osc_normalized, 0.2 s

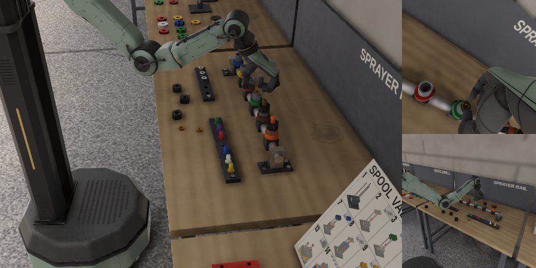R 723 -185 918, -17 1 -98, 98 -2 -17, 12, tips 22 34 129, 23 78 130, 8 52 87, -13 49 75. Base. Camera 502 -1509 1685, 2 82 -58, 100 -3 -1

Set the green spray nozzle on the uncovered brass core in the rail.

[-0.122, -0.037, 0.064, -0.005, -0.042, -0.041, 0.82, 0.000, 0.000, 0.000, 0.000, 0.000, 0.000, 0.005, 0.004, 0.006, 0.000, 0.001, 0.008, 0.000, 0.000, 0.000]
